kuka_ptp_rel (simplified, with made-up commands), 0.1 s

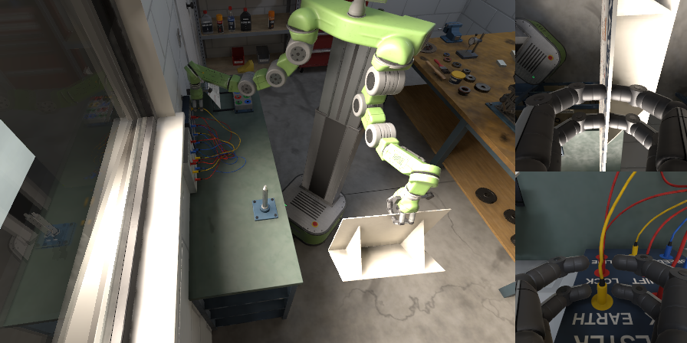R joints 64 34 15 55 137 126 23, 329 -701 188, 3 -3 -100, 65 76 0, 23, tips 18 -19 131, 18 19 130, -18 19 131, -18 -20 131. L joints 46 -19 89 45 115 154 -66, 366 491 294, 0 1 -100, 70 72 1, 0, tips 18 13 129, 18 -2 128, -18 -2 129, -18 13 129. Torso joints 822. Base. Camera 1123 441 1250, -48 -41 -78, -65 76 -1

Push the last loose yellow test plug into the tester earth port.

R: PTP_REL {A1 0.64, A2 -4.18, A3 3.60, A4 2.73, A5 -2.50, A6 3.91, A7 -6.71}
R: GRIP(22.8)
